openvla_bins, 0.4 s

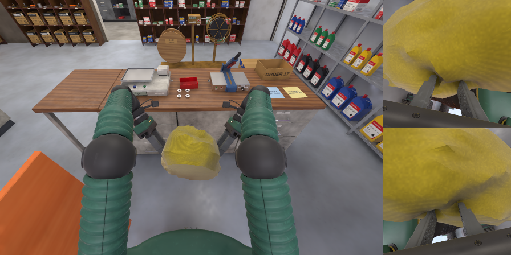R 104 96 602, -54 81 24, 0 -28 96, 43. L -109 92 604, 54 80 26, 2 30 -95, 42. Base. Head 0 47. Camera 1497, 0 -68 -73

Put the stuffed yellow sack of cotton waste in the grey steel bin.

129 129 129 125 132 123 91 128 128 130 128 124 133 91 128 128 128 128 128
